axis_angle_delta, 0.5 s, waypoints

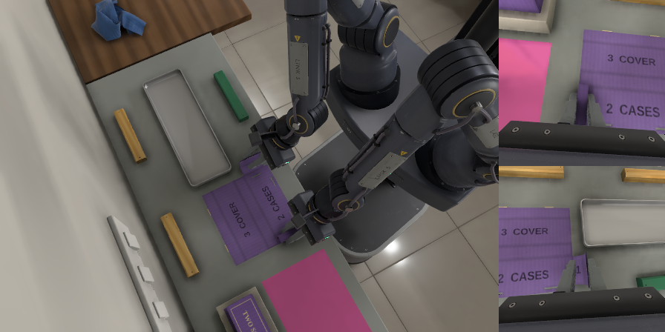R 437 -163 60, 46 -25 -85, -21 -96 17, 20. L 477 32 17, 51 -10 -86, -20 -98 0, 15. Base. Camera 678 135 1021, -22 -28 -93, -78 62 0

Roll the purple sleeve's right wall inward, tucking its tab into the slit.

right position: -1.1 -5.7 -0.6; rotation: 0.98 -0.22 0.00 21.9; gripper: 2.5
left position: -0.1 0.1 -1.0; rotation: 0.63 0.77 0.09 0.9; gripper: 1.2
base: 0.0 0.0 0.0
